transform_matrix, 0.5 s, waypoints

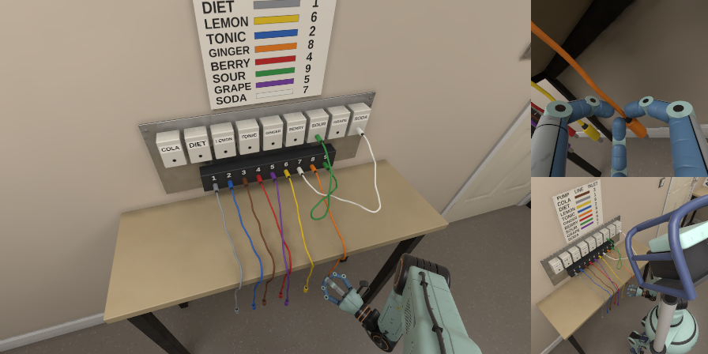R 386 -150 575, 91 42 -1, 17 -40 -90, 14, tips 0 -16 133, 13 8 133, -12 6 133. Base. Camera 52 187 1515, 69 -20 -69, -28 -96 0
matrix: 0.385 0.175 0.906 0.386 -0.815 -0.396 0.423 -0.150 0.433 -0.901 -0.010 0.575; gripper: 0.014; thumb: 0.000 -0.016 0.133; index: 0.013 0.008 0.133; middle: -0.012 0.006 0.133
base: 0.000 0.000 0.000

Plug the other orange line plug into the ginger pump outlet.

gripper: 0.002; thumb: 0.000 -0.008 0.132; index: 0.013 0.007 0.133; middle: -0.002 0.002 0.132
base: 0.000 0.000 0.001
